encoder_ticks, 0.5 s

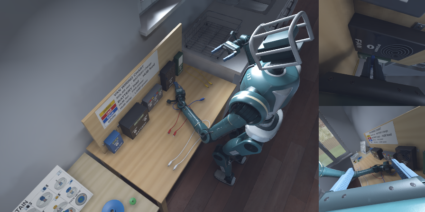R joints 9 17 15 140 -94 83 -12, 365 -128 336, 42 90 -16, 87 -44 -23, 110. L joints 22 16 -36 72 -46 18 -20, 593 26 72, 71 -70 -2, 2 -1 100, 9. Torso joints 451. Base. Camera -8 919 1314, 39 -44 -81, -81 -58 -7
2148,2240,2223,3640,981,2992,1912,110,2299,2225,1635,2868,1528,2250,1822,9,451,0,0,2048

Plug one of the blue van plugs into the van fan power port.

2148,2240,2223,3639,981,2992,1911,110,2328,2181,1658,2778,1534,2299,1792,0,451,0,0,2048
